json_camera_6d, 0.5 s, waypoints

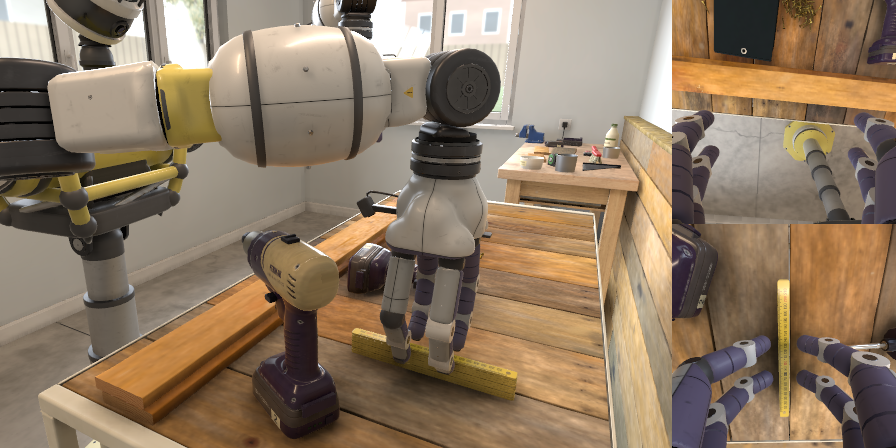R 130 163 628, -1 95 30, 46 -26 85, 38, tips 30 -32 234, 29 32 235, -29 32 234, -29 -30 234. L 45 -221 1167, -1 96 29, -39 27 -88, 202, tips 29 117 235, 29 -117 235, -29 -117 235, -29 117 235. Camera 1289, 1 -96 -30
{"right": {"position": [0.130, 0.163, 0.628], "rotation": [-0.887, -0.149, 0.437, 0.462, -0.263, 0.847], "gripper": 0.038, "thumb": [0.030, -0.032, 0.234], "index": [0.029, 0.032, 0.235], "middle": [-0.029, 0.032, 0.234], "ring": [-0.029, -0.030, 0.234]}, "left": {"position": [0.045, -0.221, 1.167], "rotation": [0.923, 0.122, -0.366, -0.386, 0.268, -0.883], "gripper": 0.202, "thumb": [0.029, 0.117, 0.235], "index": [0.029, -0.117, 0.235], "middle": [-0.029, -0.117, 0.235], "ring": [-0.029, 0.117, 0.235]}}

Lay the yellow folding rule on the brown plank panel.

{"right": {"position": [0.131, 0.172, 0.630], "rotation": [-0.887, -0.149, 0.437, 0.461, -0.262, 0.847], "gripper": 0.038, "thumb": [0.030, -0.032, 0.234], "index": [0.029, 0.032, 0.235], "middle": [-0.029, 0.032, 0.234], "ring": [-0.029, -0.031, 0.234]}, "left": {"position": [0.045, -0.221, 1.167], "rotation": [0.923, 0.122, -0.366, -0.385, 0.268, -0.883], "gripper": 0.202, "thumb": [0.029, 0.117, 0.235], "index": [0.029, -0.117, 0.235], "middle": [-0.029, -0.117, 0.235], "ring": [-0.029, 0.117, 0.235]}}
